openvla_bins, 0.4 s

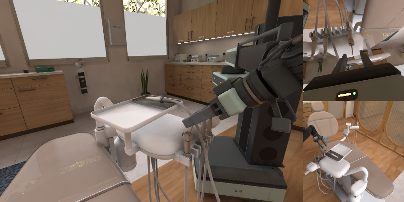R 119 52 404, -54 45 71, -69 24 -68, 46. Camera 1016, -4 -96 -29

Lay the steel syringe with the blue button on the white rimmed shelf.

129 158 137 128 128 128 108
